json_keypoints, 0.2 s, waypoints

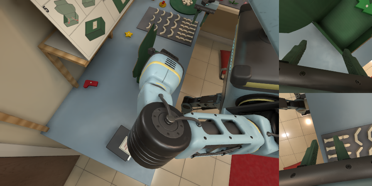R 293 -350 193, 1 20 -98, 100 -1 1, 36. L 426 85 136, 23 -16 -96, -84 -53 -11, 84. Base. Camera 369 444 726, 12 -40 -91, -93 -38 5
{"right": {"points": [291.5, -374.6, 310.0, 264.4, -349.7, 192.4, 320.7, -350.5, 192.7]}, "left": {"points": [399.0, 104.5, 251.1, 382.2, 56.9, 130.3, 469.9, 112.4, 141.4]}, "base": [0.0, 0.0, 0.000]}

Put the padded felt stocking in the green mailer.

{"right": {"points": [291.9, -374.3, 310.2, 264.8, -349.5, 192.5, 321.1, -350.3, 192.8]}, "left": {"points": [413.3, 173.4, 244.4, 422.5, 123.0, 124.0, 488.2, 202.3, 141.1]}, "base": [0.0, -0.4, 0.001]}
